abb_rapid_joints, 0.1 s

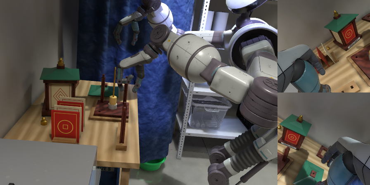R joints 106 23 -54 107 54 -100 48, 730 44 1131, 0 0 -100, 95 32 0, 55, tips 21 20 153, 30 96 155, 6 96 155. L joints -1 81 40 133 61 -81 56, 557 466 1024, 1 -1 -100, -95 -32 -1, 16, tips 21 -32 153, 23 -84 155, 8 -54 93. Torso joints 406. Base. Camera 232 1475 1410, 25 -90 -35, -95 -30 10
T_ROB_R: MoveAbsJ [105.8,23.2,-54.0,107.5,53.9,-100.3,48.1], vmax, fine, tool0;
T_ROB_R: g_MoveTo 54.8;
T_ROB_R: Set_thumb [21.3,20.4,153.4];
T_ROB_R: Set_index [30.3,95.7,155.1];
T_ROB_R: Set_middle [5.6,95.5,154.6];
T_ROB_L: MoveAbsJ [-0.6,81.5,40.3,133.0,60.6,-80.7,56.3], vmax, fine, tool0;
T_ROB_L: g_MoveTo 16.4;
T_ROB_L: Set_thumb [20.9,-32.4,153.3];
T_ROB_L: Set_index [22.6,-84.4,154.7];
T_ROB_L: Set_middle [8.3,-53.9,92.8];
Set_torso [405.8];
Set_base [0.0,0.0,0.0];

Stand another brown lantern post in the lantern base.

T_ROB_R: MoveAbsJ [105.7,23.2,-54.1,107.4,53.9,-100.2,48.0], vmax, fine, tool0;
T_ROB_R: g_MoveTo 55.2;
T_ROB_R: Set_thumb [21.5,20.6,153.4];
T_ROB_L: MoveAbsJ [-0.3,76.0,42.2,130.4,59.9,-82.0,48.4], vmax, fine, tool0;
T_ROB_L: g_MoveTo 16.1;
T_ROB_L: Set_thumb [21.1,-31.8,153.3];
T_ROB_L: Set_index [22.4,-84.9,154.7];
T_ROB_L: Set_middle [8.0,-54.2,92.4];
